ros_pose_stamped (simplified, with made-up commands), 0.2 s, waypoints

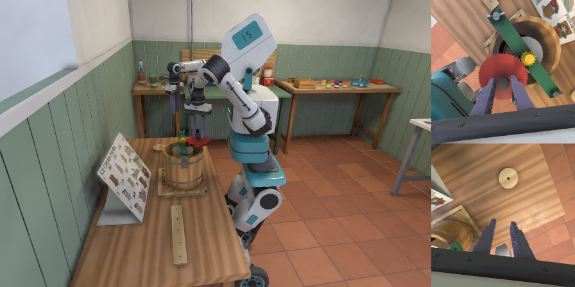R 445 -295 307, 0 0 -100, -51 -86 0, 34. L 306 21 283, -2 0 -100, 90 -43 -2, 36. Base. Camera 323 1286 823, -8 -90 -42, -100 7 4
right_pose: {position: {x: 0.4448, y: -0.2951, z: 0.3071}, orientation: {x: 0.965, y: -0.263, z: -0.002, w: 0.001}}
right_gripper: {position: 0.0337}
left_pose: {position: {x: 0.3059, y: 0.0211, z: 0.2830}, orientation: {x: -0.845, y: -0.535, z: 0.007, w: 0.005}}
left_gripper: {position: 0.0363}
base: {forward: 0.0000, left: 0.0000, turn_left: 0.000}

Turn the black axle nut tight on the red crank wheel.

right_pose: {position: {x: 0.4449, y: -0.2951, z: 0.3070}, orientation: {x: 0.965, y: -0.263, z: -0.002, w: 0.001}}
left_pose: {position: {x: 0.3058, y: 0.0212, z: 0.2827}, orientation: {x: -0.885, y: -0.466, z: 0.007, w: 0.004}}
left_gripper: {position: 0.0003}
